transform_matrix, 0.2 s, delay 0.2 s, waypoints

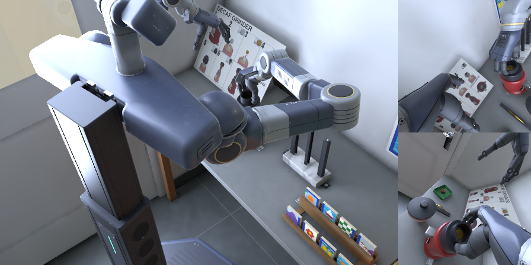R 479 2 977, -1 -1 -100, 34 94 -1, 48, tips 14 14 124, 24 76 125, 6 76 125, -10 41 57, -21 41 52. L 516 189 1094, 0 0 -100, -83 56 0, 96, tips 15 12 123, 21 -106 124, 4 -106 125, -13 -107 122, -28 -104 102. Base. Camera -432 -672 1981, 48 50 -72, 65 -75 -8
right matrix: -0.940 0.342 -0.005 0.479 0.342 0.940 -0.006 0.002 0.003 -0.007 -1.000 0.977; gripper: 0.048; thumb: 0.014 0.014 0.124; index: 0.024 0.076 0.125; middle: 0.006 0.076 0.125; ring: -0.010 0.041 0.057; little: -0.021 0.041 0.052
left matrix: -0.560 -0.829 0.000 0.516 -0.829 0.560 -0.003 0.189 0.002 -0.002 -1.000 1.094; gripper: 0.096; thumb: 0.015 0.012 0.123; index: 0.021 -0.106 0.124; middle: 0.004 -0.106 0.125; ring: -0.013 -0.107 0.122; little: -0.028 -0.104 0.102
base: 0.000 0.000 0.000

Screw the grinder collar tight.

right matrix: -0.674 0.738 -0.008 0.478 0.738 0.674 -0.001 0.000 0.005 -0.007 -1.000 0.977; gripper: 0.033; thumb: 0.018 0.051 0.114; index: 0.022 0.055 0.120; middle: 0.005 0.056 0.119; little: -0.021 0.042 0.051
left matrix: -0.560 -0.829 0.001 0.516 -0.829 0.560 -0.002 0.189 0.001 -0.002 -1.000 1.093
